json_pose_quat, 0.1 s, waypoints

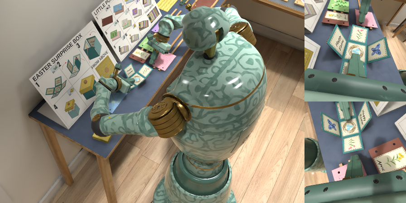R 472 -204 34, 3 56 -83, 100 -7 -1, 0. L 481 -57 16, -6 -82 -57, -100 6 1, 0. Base. Camera -326 817 1464, 36 -47 -81, -79 -62 0
{"right": {"position": [0.472, -0.204, 0.034], "rotation": [0.204, -0.700, -0.651, -0.214], "gripper": 0.000}, "left": {"position": [0.481, -0.057, 0.016], "rotation": [0.341, 0.607, -0.645, 0.314], "gripper": 0.000}, "base": [0.000, 0.000, 0.000]}

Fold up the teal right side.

{"right": {"position": [0.473, -0.193, 0.021], "rotation": [0.204, -0.700, -0.650, -0.213]}, "left": {"position": [0.481, -0.056, 0.014], "rotation": [0.339, 0.608, -0.647, 0.311]}, "base": [0.000, 0.001, 0.000]}
